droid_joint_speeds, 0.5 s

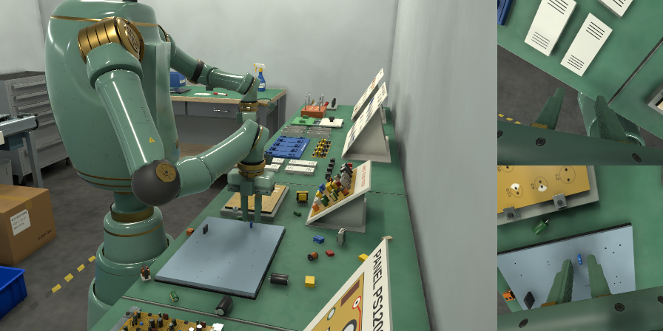R joints 24 37 -46 115 83 -124 24, 351 -199 846, 0 0 -100, 94 -33 0, 21. L joints 45 60 -60 119 95 -106 86, 372 289 907, 1 0 -100, 0 -100 0, 44. Torso joints 388. Base. Camera 297 -1138 1306, 5 95 -32, 100 -5 0

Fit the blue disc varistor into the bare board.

[-0.03, -0.02, 0.00, -0.06, -0.10, 0.09, -0.09, 0.81, 0.00, 0.00, 0.00, 0.00, 0.00, 0.00, 0.00, 0.60, 0.000, 0.000, 0.000, 0.000]
